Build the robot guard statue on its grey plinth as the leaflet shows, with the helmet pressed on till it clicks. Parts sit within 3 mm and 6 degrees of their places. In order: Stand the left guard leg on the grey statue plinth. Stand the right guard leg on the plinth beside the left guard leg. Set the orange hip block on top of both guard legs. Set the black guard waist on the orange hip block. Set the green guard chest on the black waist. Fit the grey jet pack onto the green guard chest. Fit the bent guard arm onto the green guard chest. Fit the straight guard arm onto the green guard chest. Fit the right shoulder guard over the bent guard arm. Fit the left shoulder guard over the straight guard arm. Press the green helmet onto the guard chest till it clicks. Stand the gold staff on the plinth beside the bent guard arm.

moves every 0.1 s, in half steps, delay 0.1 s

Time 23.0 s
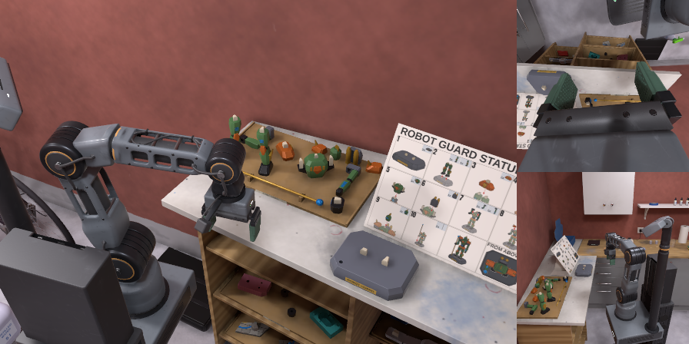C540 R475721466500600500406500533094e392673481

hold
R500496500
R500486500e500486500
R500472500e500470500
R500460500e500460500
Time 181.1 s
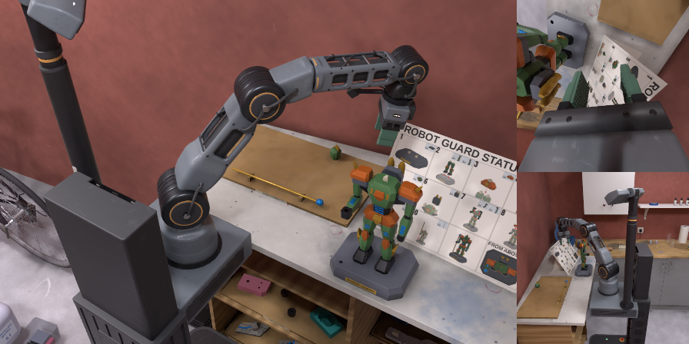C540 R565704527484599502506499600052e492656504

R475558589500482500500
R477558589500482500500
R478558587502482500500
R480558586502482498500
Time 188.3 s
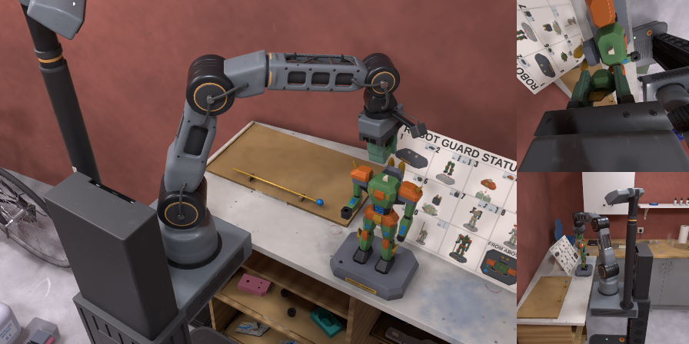C540 R560690487514599492438502422033e469643490

R506510481496490499500
R504510493
R500504498500498500500
hold
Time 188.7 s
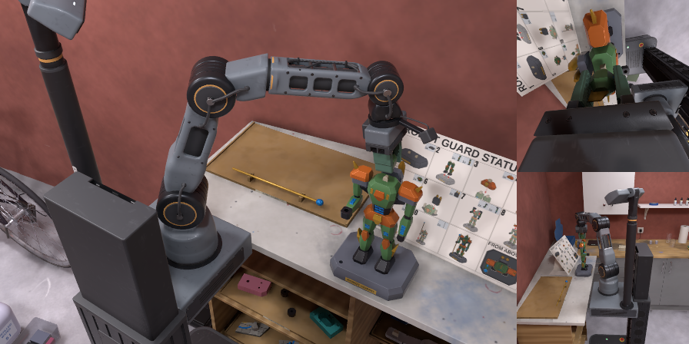C540 R561692483515598490444500417033e470643490

hold
hold
R500502500
R500506500
R500510502
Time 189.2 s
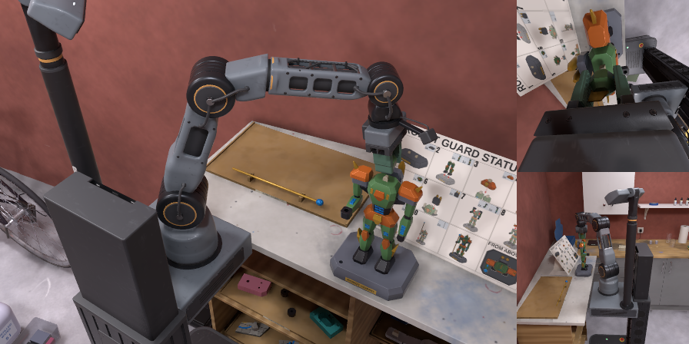C540 R561692483515598490444500417033e470643490

R500510502
R500510500
R500510500
R500510500
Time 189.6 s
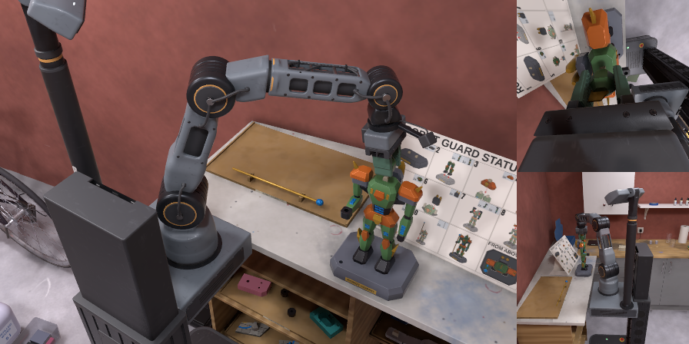C540 R561695483515598490444500417033e470643490

R500510502
R500510500
R500510500
R500510500
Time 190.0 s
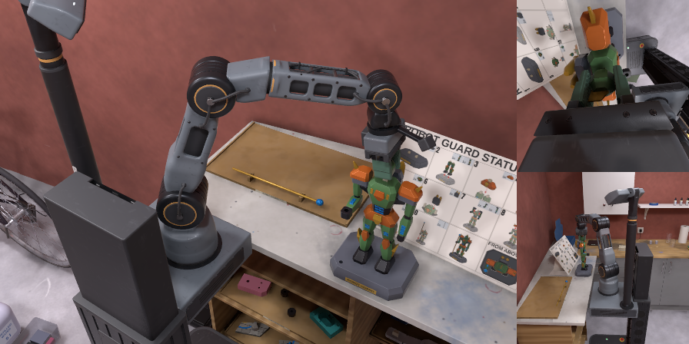C540 R561697484515598490444500417033e470643490

R500512500
R500512500
R500510502
R500508502
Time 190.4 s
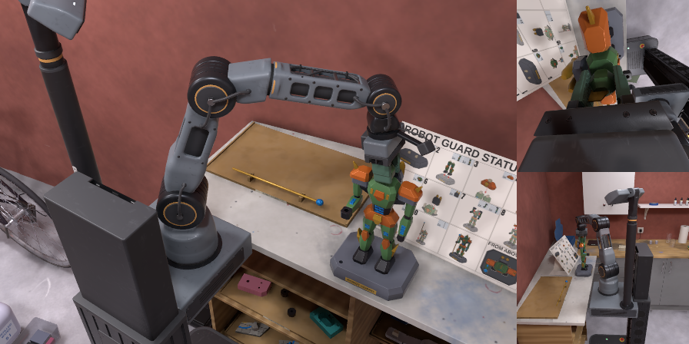C540 R561699484515598490444500417033e470643490

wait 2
R500504500
R500510500
R500514500
R500518500
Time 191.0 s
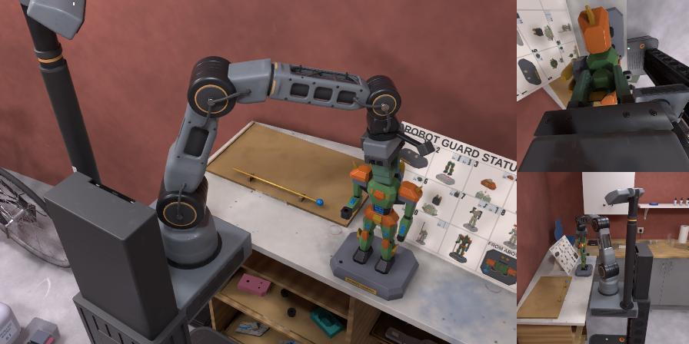C540 R561700484515598490444501417033e470643490

R500522500
hold
hold
R500510500
R500502500502500502517
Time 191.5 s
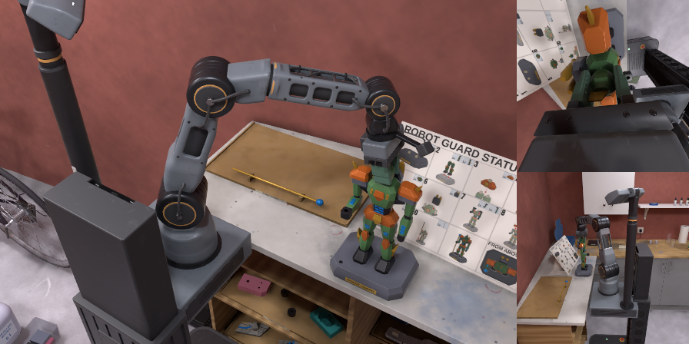C540 R561700484515598490444501417033e470643490

R500500500
hold
hold
hold
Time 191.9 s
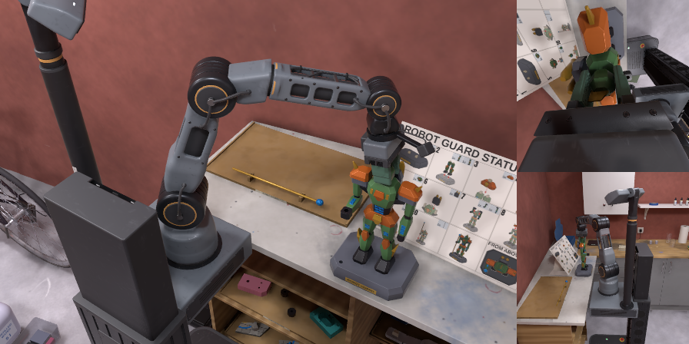C540 R561700484515598491444501417043e470643490

hold
hold
hold
R498490502
R498478502
